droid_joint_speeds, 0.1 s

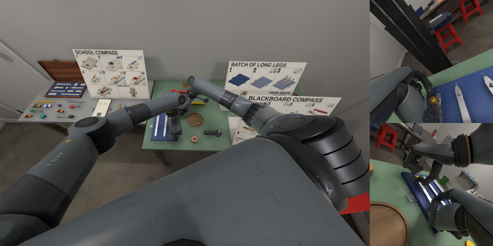R joints 25 38 -32 77 92 -74 -84, 516 -180 20, -2 15 -99, -12 98 15, 0, tips 35 77 94, 30 110 120, 6 40 65, -13 37 60. L joints 65 2 -85 58 102 -87 -121, 403 -86 23, 0 -1 -100, 99 -11 0, 9, tips 17 -28 107, 26 -64 109, 6 -44 75, -13 -40 67. Torso joints 739. Base. Head -24 61. Camera 109 -27 696, 44 -19 -88, -40 -92 0

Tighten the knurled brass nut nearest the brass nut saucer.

[0.00, 0.00, 0.00, -0.01, 0.00, 0.00, -0.01, 1.00, 0.000, 0.000, 0.000, 0.000, 0.000, 0.000, 0.000, 0.000, 0.000, 0.000, 0.000, 0.000, 0.13, -0.49, -0.39, -0.28, -0.46, -0.57, -1.49, 0.91, 0.000, 0.000, 0.000, 0.000, 0.000, 0.000, 0.000, 0.000, 0.000, 0.000, 0.000, 0.000, 0.000, 0.000, 0.000, 0.00, 0.00, 0.00]
